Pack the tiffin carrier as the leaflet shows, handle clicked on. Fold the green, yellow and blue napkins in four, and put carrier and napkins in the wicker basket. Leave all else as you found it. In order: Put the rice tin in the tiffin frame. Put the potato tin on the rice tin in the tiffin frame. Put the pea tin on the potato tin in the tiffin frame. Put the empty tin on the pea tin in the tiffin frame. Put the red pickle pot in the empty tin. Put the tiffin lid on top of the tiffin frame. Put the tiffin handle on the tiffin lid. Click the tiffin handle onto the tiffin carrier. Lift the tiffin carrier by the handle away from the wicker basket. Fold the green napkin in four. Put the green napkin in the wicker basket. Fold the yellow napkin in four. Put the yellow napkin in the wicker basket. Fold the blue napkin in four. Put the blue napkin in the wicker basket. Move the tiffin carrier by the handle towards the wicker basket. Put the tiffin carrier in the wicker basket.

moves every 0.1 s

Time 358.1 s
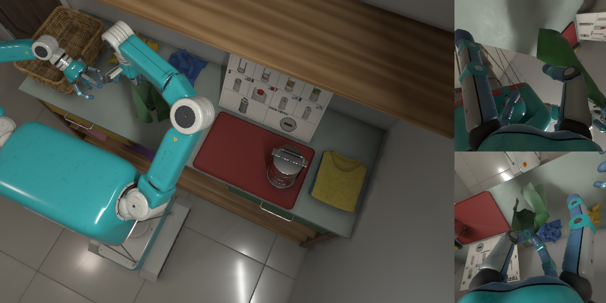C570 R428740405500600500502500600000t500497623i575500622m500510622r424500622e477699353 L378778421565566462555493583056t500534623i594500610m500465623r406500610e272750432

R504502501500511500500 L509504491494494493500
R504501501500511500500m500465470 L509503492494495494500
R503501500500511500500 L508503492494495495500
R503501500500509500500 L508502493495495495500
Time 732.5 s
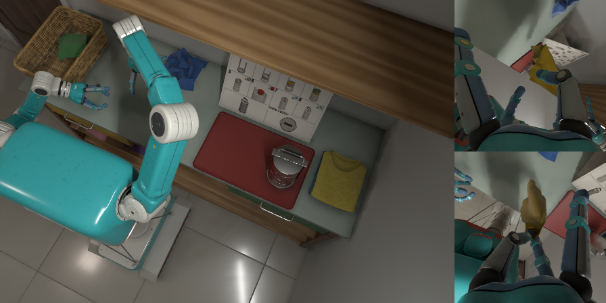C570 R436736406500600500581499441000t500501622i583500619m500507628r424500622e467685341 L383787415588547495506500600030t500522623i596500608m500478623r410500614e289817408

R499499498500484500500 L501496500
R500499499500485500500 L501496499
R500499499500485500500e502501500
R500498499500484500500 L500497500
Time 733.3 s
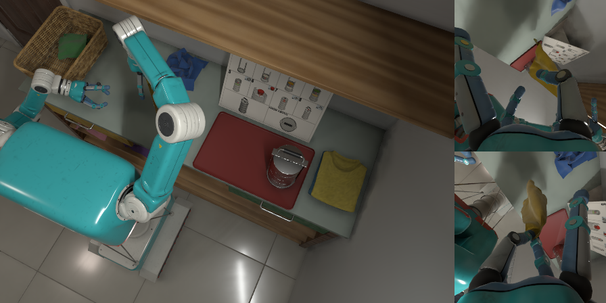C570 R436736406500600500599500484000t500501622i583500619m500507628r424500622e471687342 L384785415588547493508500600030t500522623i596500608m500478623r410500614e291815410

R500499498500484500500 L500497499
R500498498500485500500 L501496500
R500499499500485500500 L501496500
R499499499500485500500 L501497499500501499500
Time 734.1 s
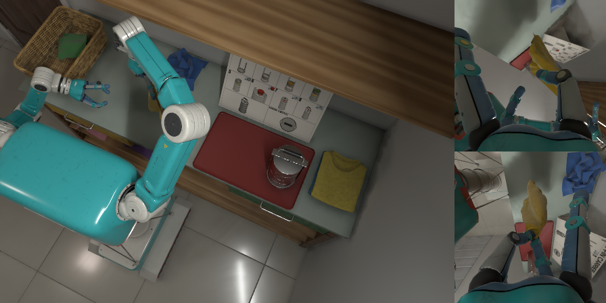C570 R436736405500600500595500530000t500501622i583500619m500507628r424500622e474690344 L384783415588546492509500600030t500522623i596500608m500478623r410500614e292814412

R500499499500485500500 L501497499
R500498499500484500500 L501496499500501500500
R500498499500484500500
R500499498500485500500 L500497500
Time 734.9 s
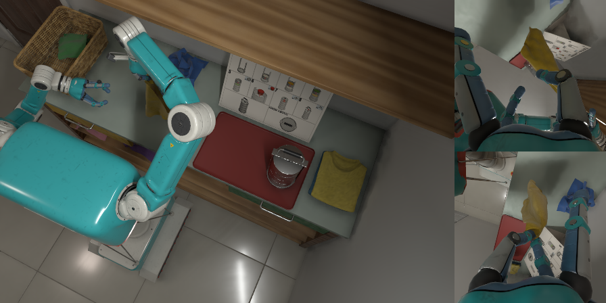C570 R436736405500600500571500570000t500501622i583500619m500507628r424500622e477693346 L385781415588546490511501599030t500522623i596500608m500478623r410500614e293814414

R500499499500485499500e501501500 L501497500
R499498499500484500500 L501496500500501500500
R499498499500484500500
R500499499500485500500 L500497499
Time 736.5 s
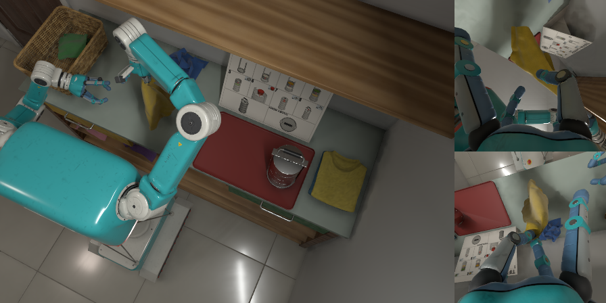C570 R436736404499600500486500599000t500501622i583500619m500507628r424500622e481699349 L387777416588545487514500599030t500522623i596500608m500478623r410500614e296811417

R500499499500484499500 L500497499500501500500
R500499499500485499500 L501496499
R499499499500485500500 L501496500
R500498498500484500500e501501500 L501497500
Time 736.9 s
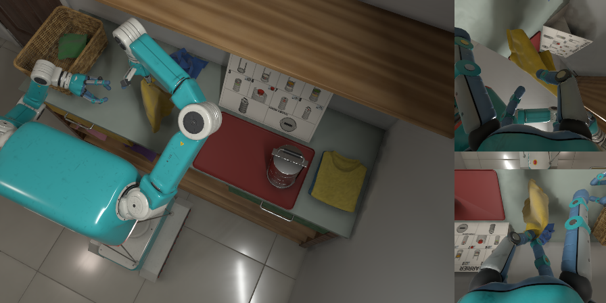C570 R436736404500600500463500593000t500501622i583500619m500507628r424500622e482700350 L387777416588545486515500599030t500522623i596500608m500478623r410500614e297810418

R500498498500484500500 L501497499500501500500
R499498498500485500500 L500496499
R499499499500485500500
R500499499500485500500 L500497500
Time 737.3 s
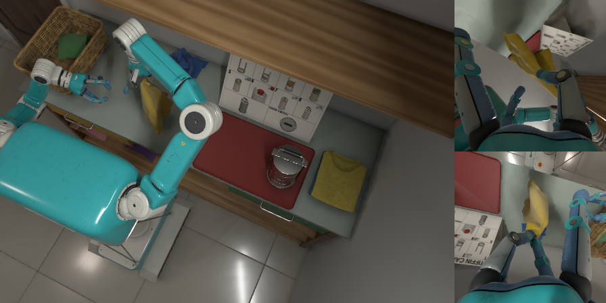C570 R436736403500600500443500582000t500501622i583500619m500507628r424500622e482701350 L387776416588545486516500599030t500522623i596500608m500478623r410500614e297810419

R500499499500484500500 L501497499500501500500
R500499499500484500500 L501497499
R499499499500485500500 L501498499500501499500
R499499498499485500500 L501499500
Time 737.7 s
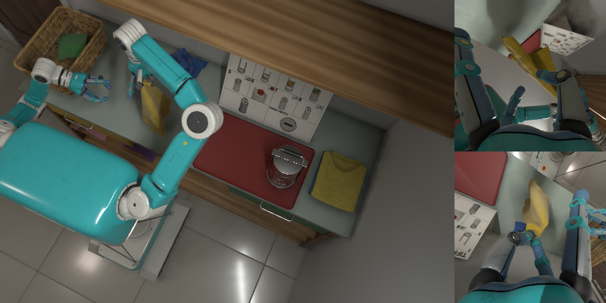C570 R436736403499600500425500567000t500501622i583500619m500507628r424500622e483703352 L388775416588545484517500598030t500522623i596500608m500478623r410500614e298809420

R500498498500484500500e501501501 L501499500500501500500
R500498499500484500500 L501498499500501500500
R500499498500485499500 L501498499500501500500
R500499498500485499500 L501499499
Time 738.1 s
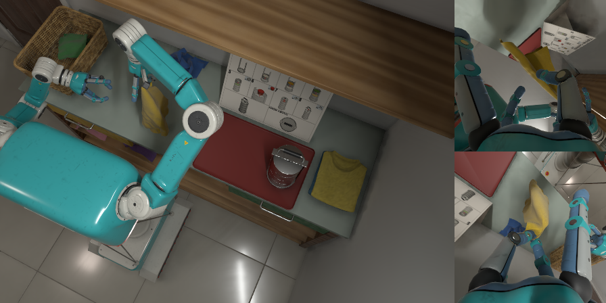C570 R436736403500600500412500547000t500501622i583500619m500507628r424500622e483704352 L389775416588545483519500598030t500522623i596500608m500478623r410500614e298809420

R500499499500485500500 L502499500500501500500
R500499499500485500500
R499498499500484500500 L501499499500501499500
R499498498500484500500e499497498 L501499499
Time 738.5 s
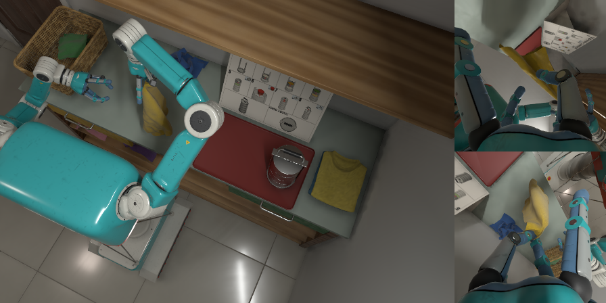C570 R436736403500600500403500525000t500501622i583500619m500507628r424500622e484706353 L389775416588544482520500598030t500522623i596500608m500478623r410500614e299809420

R500499498500485500500e499493495 L501499499500501500500
R500498498500485500500 L501498499500501500500
R500499499500484500500 L501498500500501500500
R500500499500484500500 L501499500500501500500
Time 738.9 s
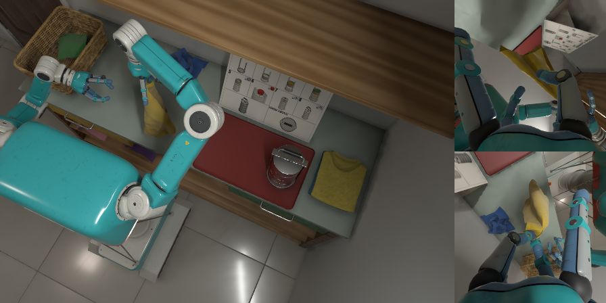C570 R437736402500600500400500502000t500501622i583500619m500507628r424500622e484705353 L390775416588544481521500598030t500522623i596500608m500478623r410500614e300809420

R499499499500485500500e500501500 L501499499
R499498498500486500500 L501499499500501499500
R500498498500491500500e499497498
hold
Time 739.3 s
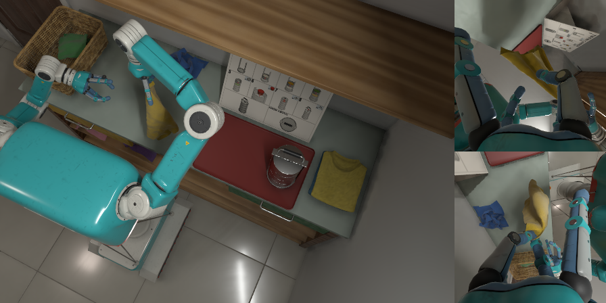C570 R437736402500600500401500486000t500501622i583500619m500507628r424500622e484705352 L390775416588543480523500597030t500522623i596500608m500478623r410500614e300810420

hold
hold
hold
R500499499500493500500 L501499499
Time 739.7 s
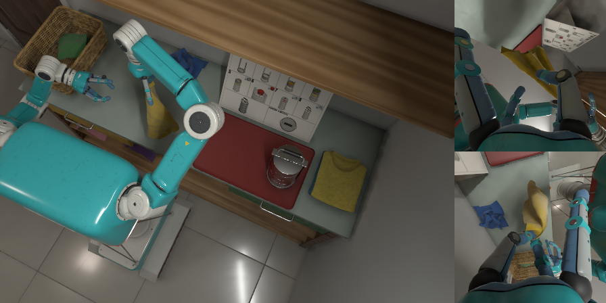C570 R437736402500600500401500485000t500501622i583500619m500507628r424500622e484705352 L390775416588543480522500597030t500522623i596500608m500478623r410500614e300810420

R499498499500487500500 L501499499500501500500
R499498499500485500500 L501498499
R500499498500484499500e500498499 L501498500500501500500
R500499498500484499500e499494496 L501499500500501500500
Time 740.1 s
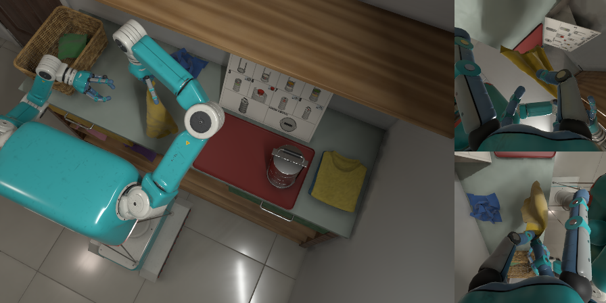C570 R437736402500600500407500462000t500501622i583500619m500507628r424500622e484705353 L391775416587543478524500597030t500522623i596500608m500478623r410500614e301809420

R500498498500485500500 L501499499500501500500
R499498499500485500500 L501499499500501500500
R500499499500484500500
R500499499500484500500e501501500 L501499500500501499500
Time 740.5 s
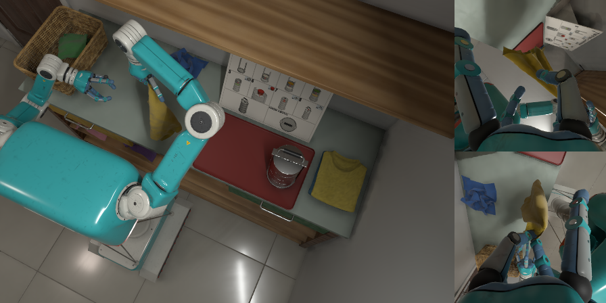C570 R437736402500600500419500442000t500501622i583500619m500507628r424500622e484705353 L392775416587543477525501597030t500522623i596500608m500478623r410500614e301809420

R500499498500485500500e500497497 L501498499
R500498498500485500500e499495496 L501498499500501500500
R499498498500484500500 L501499499
R499499499500484500500 L501499500500501500500
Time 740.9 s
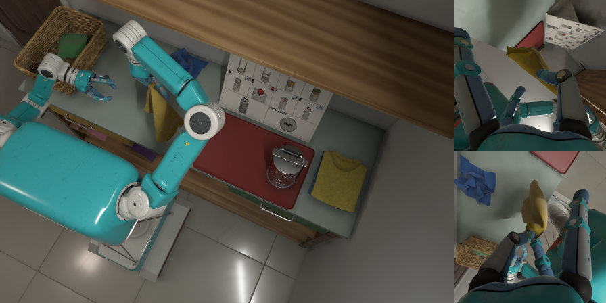C570 R437736401500600500434500424000t500501622i583500619m500507628r424500622e484704352 L392775416587543476527500596030t500522623i596500608m500478623r410500614e302809420

R500500499500485500500 L501499500
R500499499500486500500 L501498500500501500500
R500498498500488499500e500500500 L501498499
R500498498500490499500 L501499499
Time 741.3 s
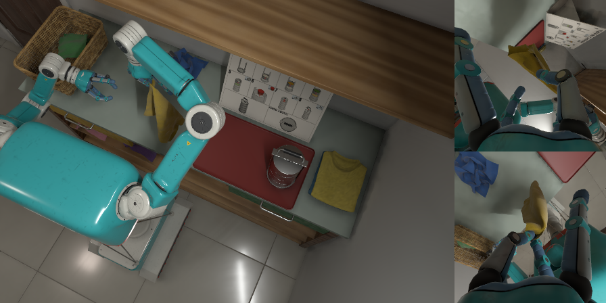C570 R437736401500600500451500413000t500501622i583500619m500507628r424500622e485706352 L393775416587543475528501596030t500522623i596500608m500478623r410500614e302809421

R500498499500492500500e499496497 L501499499500501499500
R500499499500494500500
R499498499500496500500e499495496
R499499499500497500500e499496497
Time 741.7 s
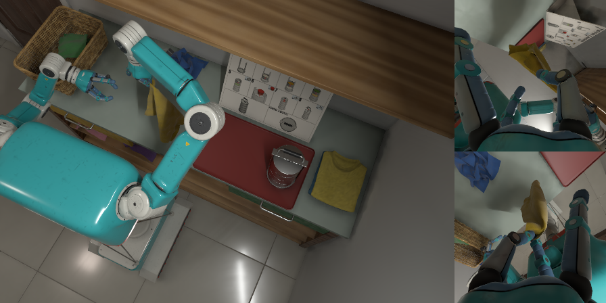C570 R437736401500600500458500409000t500501622i583500619m500507628r424500622e484704351 L393775416587542474529501596030t500522623i596500608m500478623r410500614e303809420

hold
hold
hold
hold
hold
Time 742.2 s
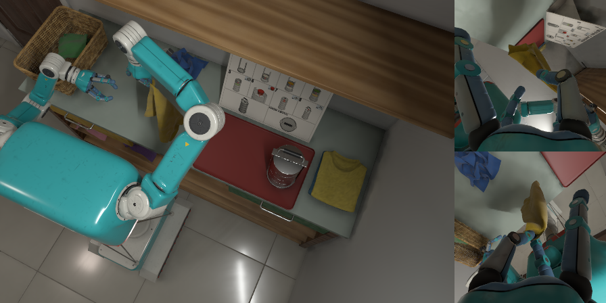C570 R437736401500600500458500409000t500501622i583500619m500507628r424500622e484704351 L393775416587542474529501596030t500522623i596500608m500478623r410500614e303809420

hold
Le495496503
Le481484510
Le469473515
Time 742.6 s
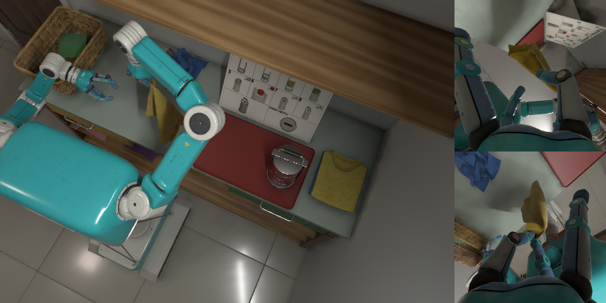C570 R437736401500600500458500409000t500501622i583500619m500507628r424500622e484704351 L393775416587542474529501596030t500522623i596500608m500478623r410500614e299806422

R499498499 Le466466516
Le468463514
Le471461512
Le475460510
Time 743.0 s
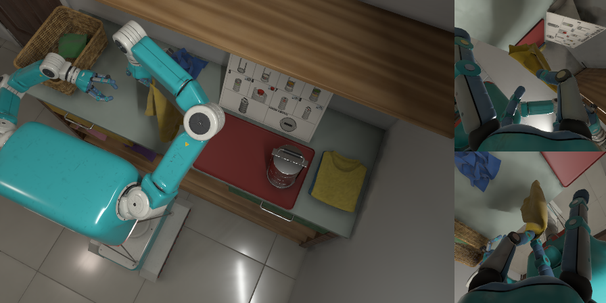C570 R437736401500600500458500409000t500501622i583500619m500507628r424500622e484704351 L393775416587542474529500596030t500522623i596500608m500478623r410500614e285791429

Le479459509
Le482458507
Le486458506
L499499499e489460504
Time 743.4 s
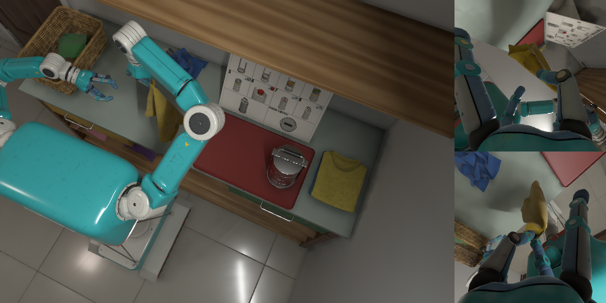C570 R437736401500600500458500409000t500501622i583500619m500507628r424500622e484704351 L393775416587542474529500596030t500522623i596500608m500478623r410500614e277772432

Le492464502
Le495465501
Le496465501
Le500468501
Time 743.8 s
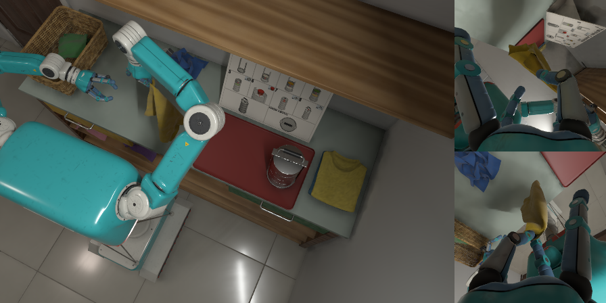C570 R437736401500600500458500409000t500501622i583500619m500507628r424500622e484703351 L393775416587542474529500596030t500522623i596500608m500478623r410500614e274757433

Le500470500
Re501498499 Le501471499
Le503478499
L499500499500500501500
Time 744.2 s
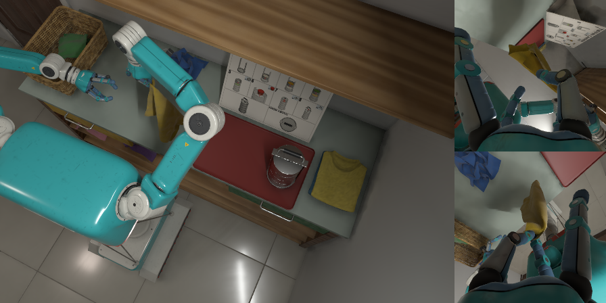C570 R437736401500600500458500409000t500501622i583500619m500507628r424500622e484703351 L393775416587542474529500596030t500522623i596500608m500478623r410500614e275745433

hold
hold
hold
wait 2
L501499498501500499500
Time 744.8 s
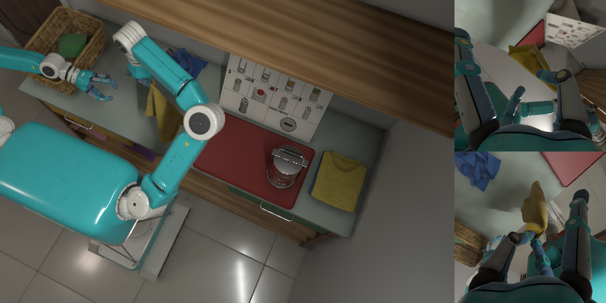C570 R437736401500600500458500409000t500501622i583500619m500507628r424500622e484703351 L393775416587542474529500596030t500522623i596500608m500478623r410500614e275745433

L503500496502500498500
L505501494503501498500
L506501493504501497500
L507502491505501497500
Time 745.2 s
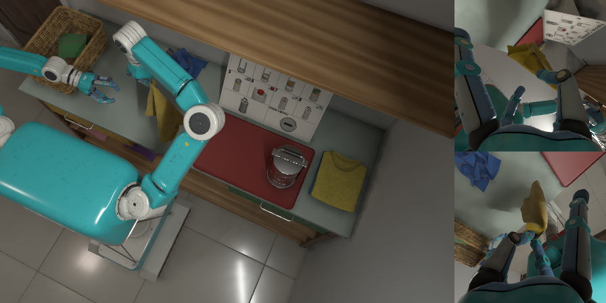C570 R437736401500600500458500409000t500501622i583500619m500507628r424500622e484703351 L395776414588540475529494595030t500522623i596500608m500478623r410500614e277744434

L508502490506501496500
L509503488506502496500e510499506
L509503488506502496500e508517507
Re500499500 L509503489506501495500e507527506
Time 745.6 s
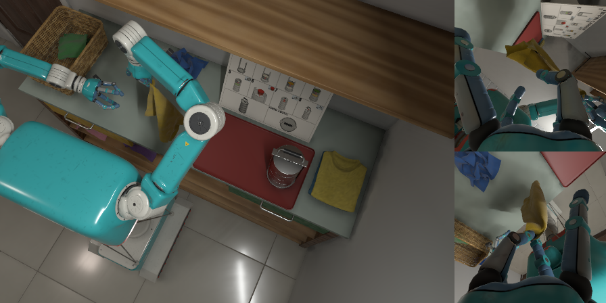C570 R437736401500600500458500409000t500501622i583500619m500507628r424500622e484703351 L399778409590537476531484594030t500522623i596500608m500478623r410500614e281744436

L509503489506501495500e509531505
L510503489506502495500
L510502490506502495500
L510503491505501496500
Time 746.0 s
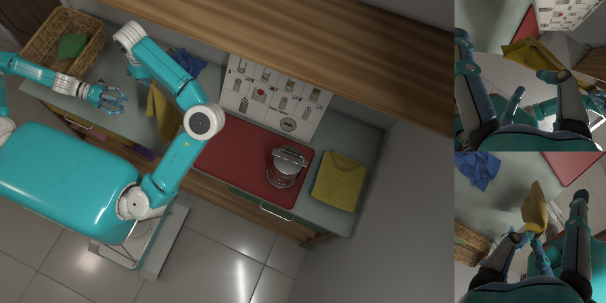C570 R437736401500600500458500409000t500501622i583500619m500507628r424500622e484703351 L404779405592532477532474591030t500522623i596500608m500478623r410500614e285757438

L511504491505500497500
L513505491503500498500
L514505492
L514505494
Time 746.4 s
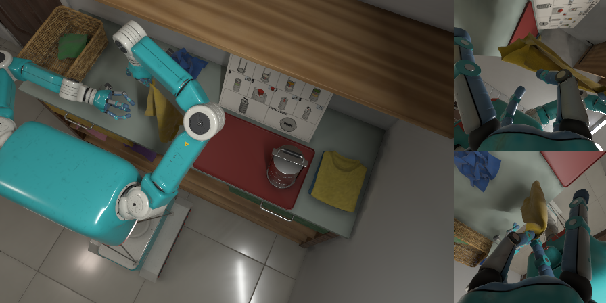C570 R437736401500600500458500409000t500501622i583500619m500507628r424500622e484703351 L410782401592531478532470590030t500522623i596500608m500478623r410500614e292767439

L512504494
L510503495e513508502
L508503496
L506502497
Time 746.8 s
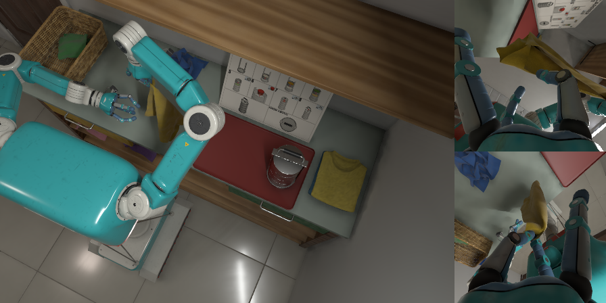C570 R437736401500600500458500409000t500501622i583500619m500507628r424500622e484703351 L414784400592531478532470590030t500522623i596500608m500478623r410500614e298772440

L504501497
hold
hold
hold
L501499499
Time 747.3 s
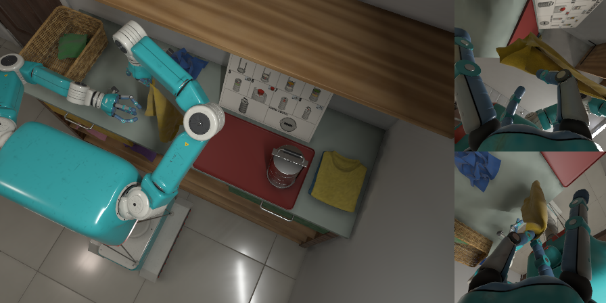C570 R437736401500600500458500409000t500501622i583500619m500507628r424500622e484703351 L415785399592531478531470590030t500522623i596500608m500478623r410500614e299773440

L502500499
L504500499
L505501499
L507502499
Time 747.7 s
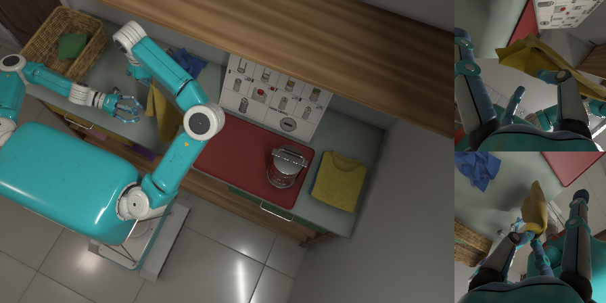C570 R437736401500600500458500409000t500501622i583500619m500507628r424500622e484703351 L416785399592531478531470590030t500522623i596500608m500478623r410500614e301774440

L509502498
L509502498
L508502499
L507502499
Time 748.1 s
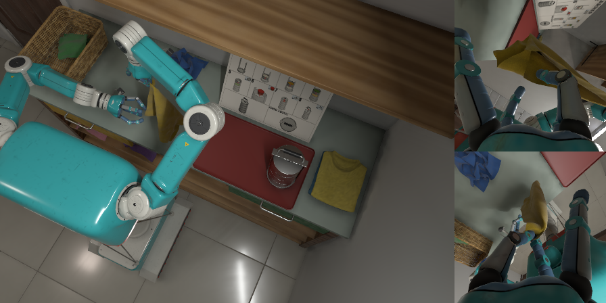C570 R437736401500600500458500409000t500501622i583500619m500507628r424500622e484703351 L420787399592531478532470590030t500522623i596500608m500478623r410500614e305776440

L507501499
L506501499e506499501
L504500499e505498501
L503500499
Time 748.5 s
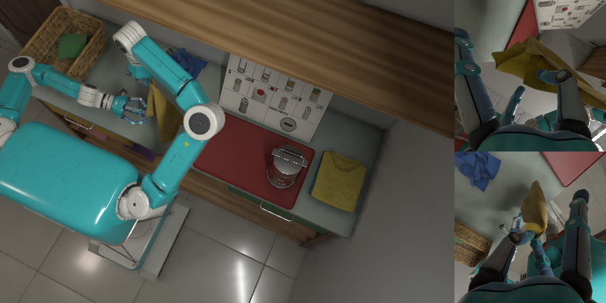C570 R437736401500600500458500409000t500501622i583500619m500507628r424500622e484703351 L423788399592531478532470590030t500522623i596500608m500478623r410500614e308777440

L502500499
L501499499
hold
hold
Lt500496500m500504500r493500494
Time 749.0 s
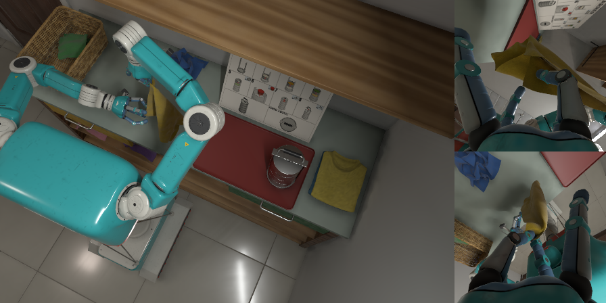C570 R437736401500600500458500409000t500501622i583500619m500507628r424500622e484703351 L424788398592531478531470590030t500522623i596500608m500478623r410500614e308777440

hold
Lt500496500m500505500r494500495
Lt500496500m500505500
L500499499t500496500m500505500
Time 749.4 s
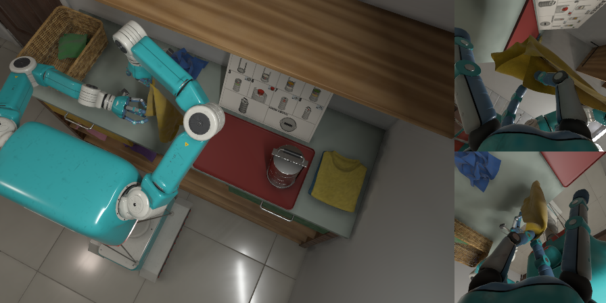C570 R437736401500600500458500409000t500501622i583500619m500507628r424500622e484703351 L424788398592531478532470590021t500517623i596500608m500483623r405500610e308777440

Lt500496500m500505500
Lt500496500m500505500
Lt500496500m500505500
Lt500496500m500505500
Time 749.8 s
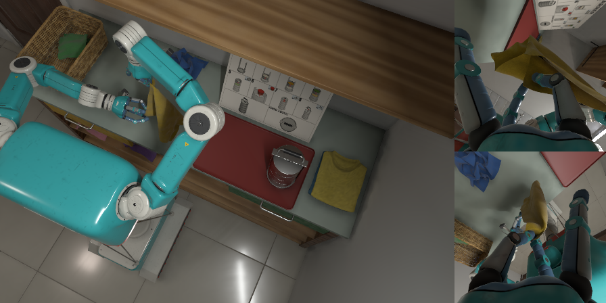C570 R437736401500600500458500409000t500501622i583500619m500507628r424500622e484703351 L424788398592531478531470590011t500512623i596500608m500488623r404500609e309777440

Lt500496500m500505500
Lt500496500m500506500
Lt500495500m500506500
Lt500495500m500506501
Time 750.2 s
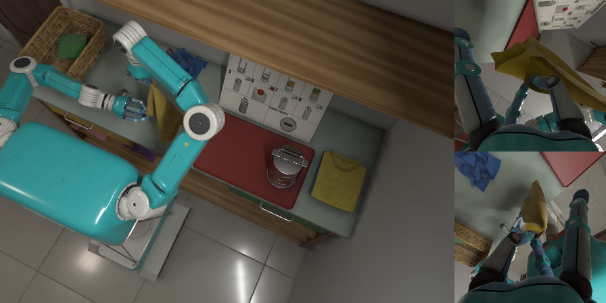C570 R437736401500600500458500409000t500501622i583500619m500507628r424500622e484703351 L424788398592531478531470590001t500508623i596500608m500494624r404500609e309777440

Lt500495500m500507501
Lt500494500m500508500
Lt500493499
Lt500494498
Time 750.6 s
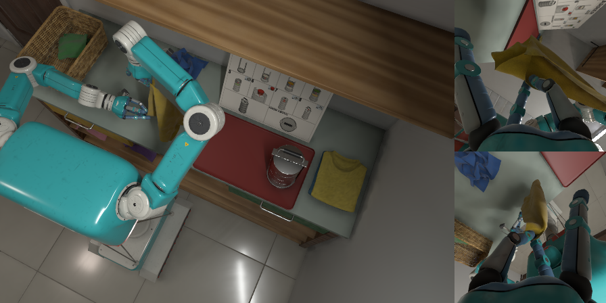C570 R437736401500600500458500409000t500501622i583500619m500507628r424500622e484703351 L424788398592531478532470590000t500506626i596500608m500494628r404500609e309777440

Lt500485490i498500502m500525486r501500501
Lt500475481i497500503m500540471r504500503
Lt500470474i495500504m500547457r506500505
Lt500470475i495500504r506500505
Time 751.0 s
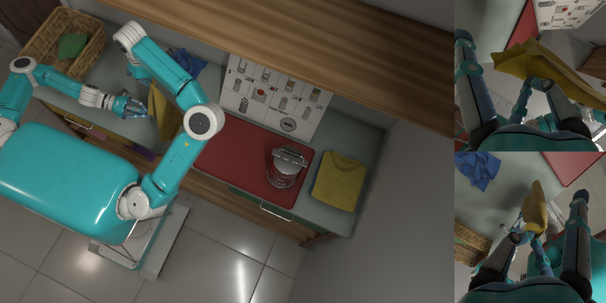C570 R437736401500600500458500409000t500501622i583500619m500507628r424500622e484703351 L424788398593531478531470590000t500505624i594500611m500497626r407500612e308777440

Lt500471476i495500504m500544459r505500504
Li495500504r505500504
Li494500504r505500504
Li494500504r504500503
